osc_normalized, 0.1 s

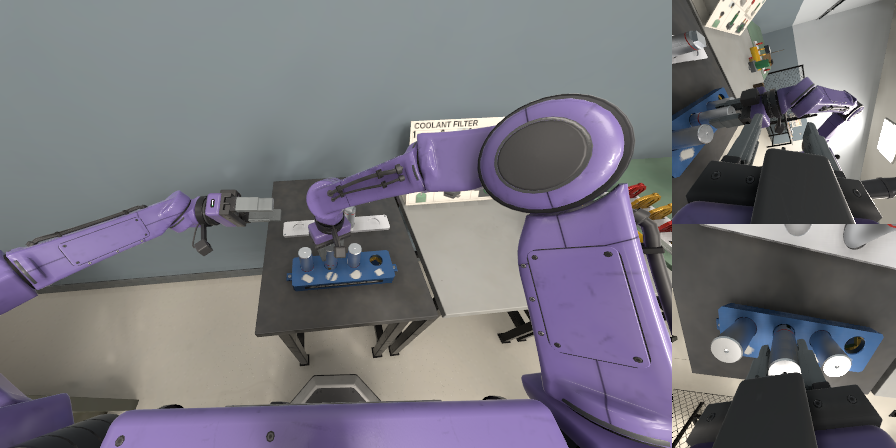R 466 7 102, 0 0 -100, 42 -91 0, 37. L 473 135 268, 0 -100 0, -40 0 92, 60. Camera 127 -2 637, 63 -1 -77, -2 -100 0

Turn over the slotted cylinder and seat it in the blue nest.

[0.000, -0.001, -0.021, 0.001, 0.001, -0.041, 0.42, 0.000, 0.000, 0.000, 0.000, 0.000, 0.000, -0.27]
